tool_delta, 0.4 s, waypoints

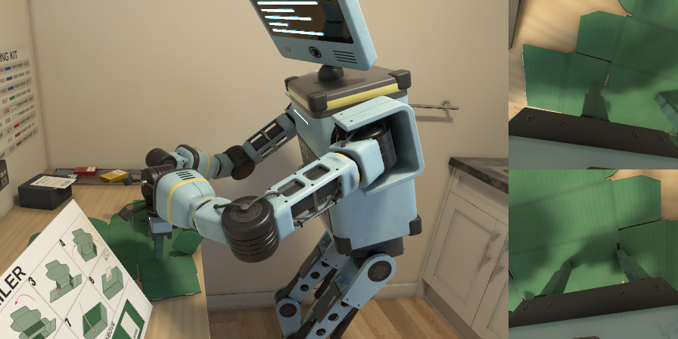R -274 583 974, -17 98 -6, -35 0 93, 84. L -201 560 798, -2 100 -1, -36 0 93, 0. Base. Camera 599, 3 36 93, 100 -9 0

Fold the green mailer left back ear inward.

R495500516500499499501 L559446508500520500500 B500500500
